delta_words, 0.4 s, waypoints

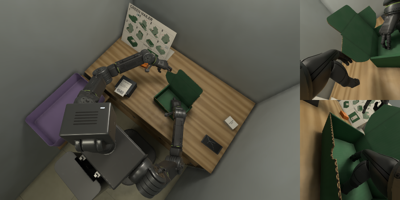R 174 1190 345, 1 100 2, 0 -2 100, 81, tips 14 -6 103, 20 88 104, 5 89 105, -8 34 56, -18 33 50. L 109 1069 563, 21 98 -2, -97 21 13, 50, tips 12 -8 105, 20 -70 106, 5 -71 106, -8 -33 56, -18 -33 50. Base. Camera 1223, 1 95 32, 100 -1 0

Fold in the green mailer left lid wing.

R left 3 down 16 near 4 tipnear 2 ccw 1 tipleft 1 close 2t501500500i500500500m504493503r500500500l500500500 L left 26 up 3 near 30 tipnear 1 ccw 2 tipright 4 open 1t500500500i500500500m500500500r500499500l500500500 B500500500
